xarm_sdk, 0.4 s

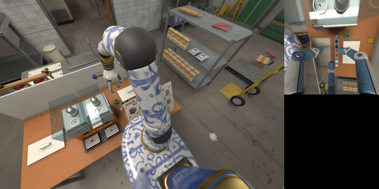R 448 78 342, -13 10 -99, 84 -52 -17, 46, tips 0 -35 147, 25 15 147, -25 14 147. Base. Camera 1 116 878, 47 -27 -84, -49 -87 0
arm.set_servo_cartesian([447.8, 78.2, 342.4, -170.5, -1.0, 57.8])
arm.set_gripper_position(274)
arm.move_thumb(0.0, -35.1, 147.0)
arm.move_index(25.0, 14.6, 146.7)
arm.move_middle(-25.0, 14.3, 146.6)
base.move(0.0, 0.0, 0.0)

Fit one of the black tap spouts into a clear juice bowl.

arm.set_servo_cartesian([452.6, 59.3, 232.9, -168.8, -8.3, 86.9])
arm.set_gripper_position(159)
arm.move_thumb(0.0, -26.6, 146.8)
arm.move_index(21.9, 12.3, 146.5)
arm.move_middle(-22.2, 12.9, 146.4)
base.move(-0.2, -0.2, 0.0)
